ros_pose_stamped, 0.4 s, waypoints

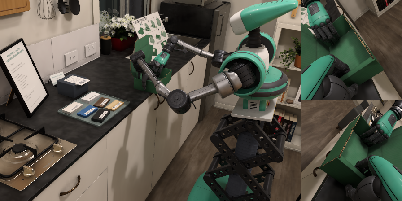R 570 -95 920, 20 3 -98, -1 100 3, 14, tips 16 39 121, 21 67 125, 4 69 124, -12 69 121, -28 68 109. L 554 128 924, 0 6 -100, -8 99 6, 4, tips 16 -39 121, 20 -58 126, 3 -59 126, -12 -62 120, -28 -58 109. Base. Camera -107 1498 1631, 37 -81 -46, -90 -44 6
right_pose: {position: {x: 0.5696, y: -0.0950, z: 0.9203}, orientation: {x: -0.004, y: 0.995, z: 0.013, w: 0.098}}
right_gripper: {position: 0.0140}
right_thumb: {thumb_x: 0.0155, thumb_y: 0.0387, thumb_z: 0.1212}
right_index: {index_x: 0.0206, index_y: 0.0670, index_z: 0.1249}
right_middle: {middle_x: 0.0043, middle_y: 0.0685, middle_z: 0.1237}
right_ring: {ring_x: -0.0125, ring_y: 0.0688, ring_z: 0.1211}
right_little: {little_x: -0.0279, little_y: 0.0685, little_z: 0.1091}
left_pose: {position: {x: 0.5542, y: 0.1280, z: 0.9236}, orientation: {x: -0.040, y: 0.999, z: 0.032, w: 0.001}}
left_gripper: {position: 0.0040}
left_thumb: {thumb_x: 0.0163, thumb_y: -0.0391, thumb_z: 0.1211}
left_index: {index_x: 0.0201, index_y: -0.0578, index_z: 0.1258}
left_middle: {middle_x: 0.0028, middle_y: -0.0585, middle_z: 0.1260}
left_ring: {ring_x: -0.0122, ring_y: -0.0618, ring_z: 0.1200}
left_little: {little_x: -0.0279, little_y: -0.0584, little_z: 0.1091}
base: {forward: 0.0000, left: 0.0000, turn_left: 0.000}

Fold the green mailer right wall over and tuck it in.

right_pose: {position: {x: 0.5709, y: -0.1003, z: 0.9216}, orientation: {x: -0.017, y: 0.986, z: 0.125, w: 0.109}}
right_gripper: {position: 0.0000}
right_thumb: {thumb_x: 0.0175, thumb_y: 0.0566, thumb_z: 0.1152}
right_index: {index_x: 0.0205, index_y: 0.0461, index_z: 0.1191}
right_middle: {middle_x: 0.0043, middle_y: 0.0609, middle_z: 0.1225}
right_ring: {ring_x: -0.0125, ring_y: 0.0652, ring_z: 0.1203}
right_little: {little_x: -0.0270, little_y: 0.0629, little_z: 0.1091}
left_pose: {position: {x: 0.5548, y: 0.1296, z: 0.9229}, orientation: {x: -0.043, y: 0.999, z: 0.034, w: 0.001}}
left_gripper: {position: 0.0000}
left_thumb: {thumb_x: 0.0189, thumb_y: -0.0605, thumb_z: 0.1106}
left_index: {index_x: 0.0198, index_y: -0.0388, index_z: 0.1181}
left_middle: {middle_x: 0.0040, middle_y: -0.0474, middle_z: 0.1212}
left_ring: {ring_x: -0.0122, ring_y: -0.0608, ring_z: 0.1200}
left_little: {little_x: -0.0269, little_y: -0.0584, little_z: 0.1091}
base: {forward: 0.0000, left: 0.0001, turn_left: 0.000}
